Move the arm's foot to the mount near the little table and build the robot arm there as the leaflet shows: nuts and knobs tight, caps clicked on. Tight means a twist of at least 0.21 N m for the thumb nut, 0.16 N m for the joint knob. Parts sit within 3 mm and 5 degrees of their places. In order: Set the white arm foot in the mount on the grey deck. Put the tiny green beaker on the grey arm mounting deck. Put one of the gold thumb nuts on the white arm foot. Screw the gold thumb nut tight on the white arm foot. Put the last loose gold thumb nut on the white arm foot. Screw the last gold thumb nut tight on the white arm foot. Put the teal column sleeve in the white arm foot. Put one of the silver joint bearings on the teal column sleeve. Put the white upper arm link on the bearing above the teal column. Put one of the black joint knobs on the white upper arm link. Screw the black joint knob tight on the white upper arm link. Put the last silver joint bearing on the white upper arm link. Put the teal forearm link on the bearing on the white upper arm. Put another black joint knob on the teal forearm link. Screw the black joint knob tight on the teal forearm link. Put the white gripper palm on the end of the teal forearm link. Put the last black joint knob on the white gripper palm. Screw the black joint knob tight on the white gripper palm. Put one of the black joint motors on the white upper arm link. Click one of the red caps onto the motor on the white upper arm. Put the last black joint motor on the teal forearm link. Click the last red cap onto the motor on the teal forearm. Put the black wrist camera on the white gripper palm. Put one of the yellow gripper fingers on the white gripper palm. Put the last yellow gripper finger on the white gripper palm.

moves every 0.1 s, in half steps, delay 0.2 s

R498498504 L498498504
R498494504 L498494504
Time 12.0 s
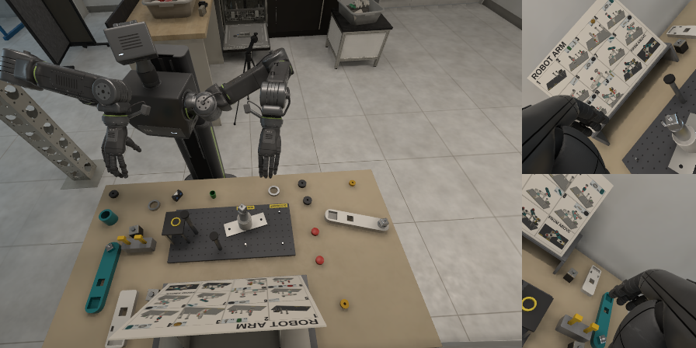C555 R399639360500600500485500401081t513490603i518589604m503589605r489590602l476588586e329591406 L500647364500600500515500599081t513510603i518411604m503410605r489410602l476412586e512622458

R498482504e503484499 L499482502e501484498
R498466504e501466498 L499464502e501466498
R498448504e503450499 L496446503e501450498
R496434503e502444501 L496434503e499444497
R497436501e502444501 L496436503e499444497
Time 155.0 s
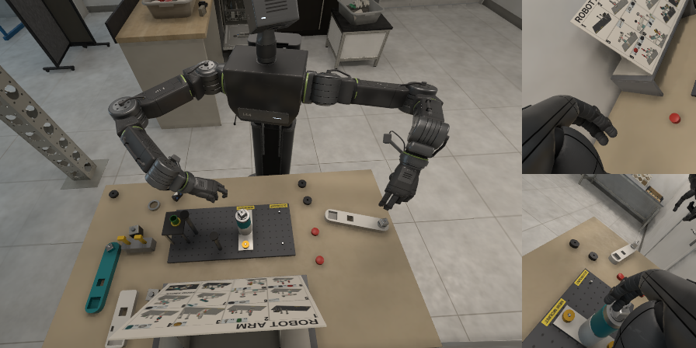C555 R452673351500599512600499504063t513501605i520577605m506577606r492534555l482532550e388629402 L586653334500600501546499589040t513487605i520434605m505434605r491467556l482467550e629632417

R416512535513500500500e479474539
R444510525 Le501494498
hold
hold
hold
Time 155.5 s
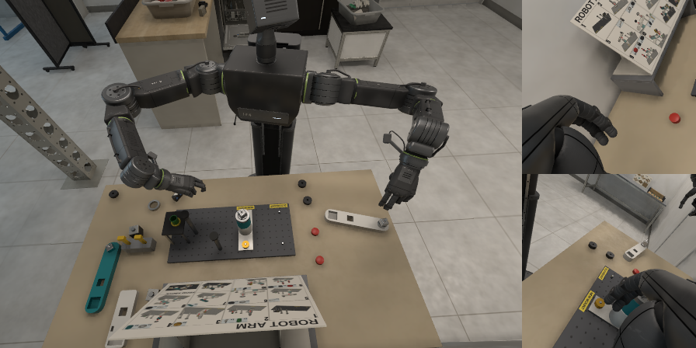C555 R434675358500598520600499503063t513502605i520577605m506577606r492534555l482533550e382624412 L586653334500600501546499589040t513487605i520434605m505434605r491467556l482467550e629632417

R499498502
hold
B500500502
B501500507
B502501515
B502501523
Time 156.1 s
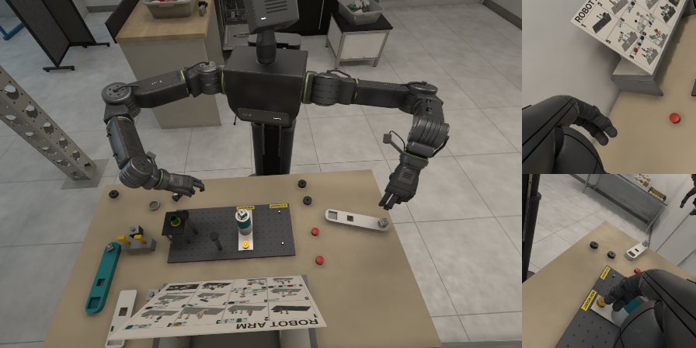C555 R434675358500598521600500504063t513502605i520577605m506577606r492534555l482533550e381623412 L587653334500600501546499589040t513487605i520434605m505434605r491467556l482467550e629632418

R502500501 B503502530
B504502537
B504502544
B505503551
B506504557
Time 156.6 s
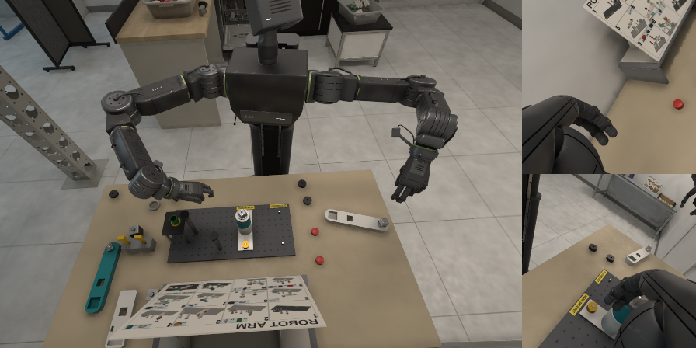C555 R444675350498598521599500513063t513502605i520577605m506577606r492534555l482533550e387623399 L598653341500600501538499593040t513487605i520434605m505434605r491467556l482467550e632632428

B506504562
B506503567
B507504572
B507504575
B507504578
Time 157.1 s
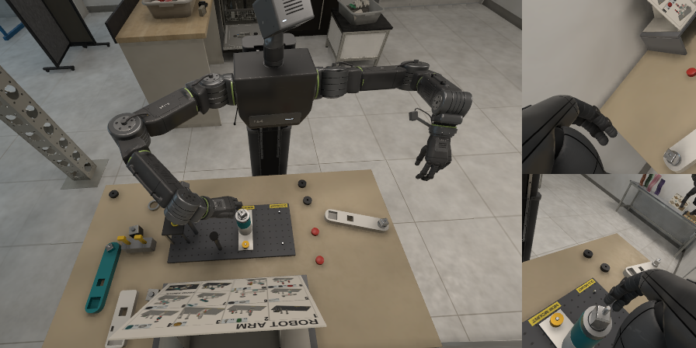C555 R470676336493598520594500535063t513502605i520577605m506577606r492534555l482533550e403623371 L622653361500600501516499599040t513487605i520434605m505434605r491467556l482467550e636632454

B508505580
B508505582
B508505583
B508505583
B508505581
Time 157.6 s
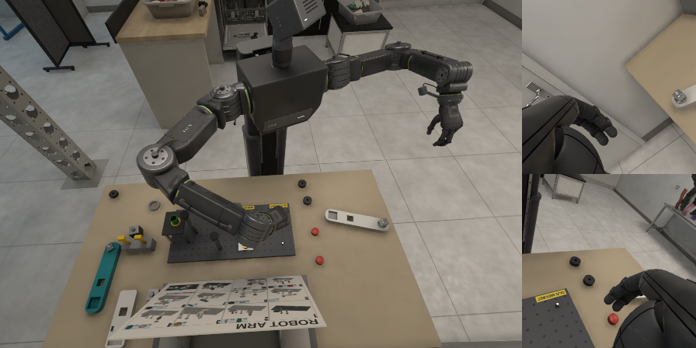C555 R508675326487598517579500561063t513502605i520577605m506577606r492534555l482533550e434623340 L647653395500600501486499599040t513487605i520434605m505434605r491467556l482467550e632632488

B507504580
L497498501 B507504578
B507504575
B507504571
B507504567
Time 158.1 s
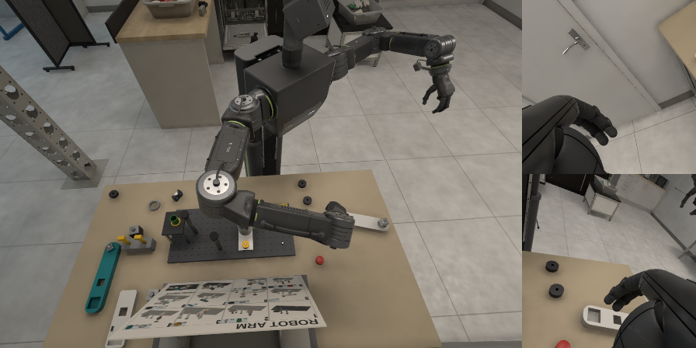C555 R549675329483598512557500582063t513502605i520577605m506577606r492534555l482533550e474623319 L660653437499600501456499590040t513487605i520434605m505434605r491467556l482467550e618632521

B506504562
B505503556
B505502550
B504502544
B504502537
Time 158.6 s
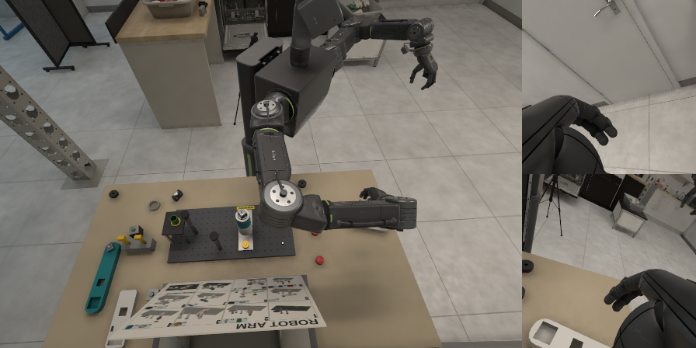C555 R580676340480598508535500594063t513502605i520577605m506577606r492534555l482533550e510623312 L661654472499600500436499577040t513487605i520434605m505434605r491467556l482467550e599632543

B503502529
B502501521
B501501514
B501501507
hold
